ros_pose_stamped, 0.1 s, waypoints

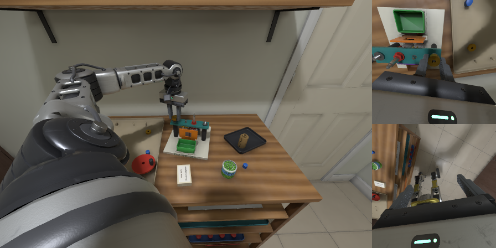R 361 -181 365, 0 0 -100, 0 -100 0, 110. L 371 529 132, 0 0 -100, -50 86 0, 28. Base. Head 53 37. Camera 92 69 495, 48 64 -60, 80 -60 0
right_pose: {position: {x: 0.3608, y: -0.1810, z: 0.3651}, orientation: {x: 1.000, y: 0.000, z: 0.000, w: 0.000}}
right_gripper: {position: 0.1100}
left_pose: {position: {x: 0.3709, y: 0.5293, z: 0.1324}, orientation: {x: 0.261, y: -0.965, z: 0.000, w: 0.001}}
left_gripper: {position: 0.0283}
base: {forward: 0.0000, left: 0.0000, turn_left: 0.000}
head: {pan: 0.930, tilt: 0.647}

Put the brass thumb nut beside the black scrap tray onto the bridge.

right_pose: {position: {x: 0.3606, y: -0.1810, z: 0.3652}, orientation: {x: 1.000, y: 0.000, z: 0.000, w: 0.000}}
left_pose: {position: {x: 0.3716, y: 0.5299, z: 0.1330}, orientation: {x: 0.232, y: -0.973, z: -0.001, w: 0.001}}
left_gripper: {position: 0.0318}
base: {forward: 0.0003, left: 0.0003, turn_left: 0.001}
head: {pan: 0.912, tilt: 0.645}
